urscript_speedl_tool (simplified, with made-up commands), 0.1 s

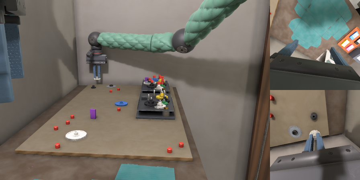R -222 281 1360, -1 100 1, -100 -1 8, 12. L -150 60 275, 0 100 0, 34 0 -94, 110. Base. Camera 1153, 0 26 97, 100 0 0

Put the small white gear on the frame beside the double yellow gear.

right: speedl(in_tool([0.126, -0.151, -0.066, 0.03, 0.01, -0.26]), a=5)
right: rq_move(255)
left: speedl(in_tool([0.000, 0.000, 0.000, 0.00, 0.00, 0.00]), a=5)
left: rq_move(0)
set_base([0.000, 0.000, 0.00])
